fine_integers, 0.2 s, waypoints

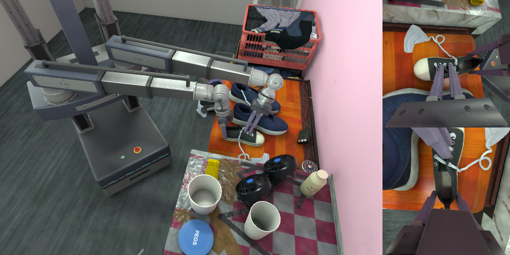R 570 415 33, 15 14 -98, 69 -72 0, 48. L 631 491 66, 15 -52 -84, -70 -65 28, 11. Camera 1034 -57 912, -52 31 -80, 53 85 -1
56995,41539,3274,-28353,-11375,-2964,4820,63117,49130,6611,24616,-9665,4825,1121

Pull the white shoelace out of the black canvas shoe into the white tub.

57061,41591,3209,-28308,-11309,-2916,3881,63173,49152,6372,24657,-9651,4863,0
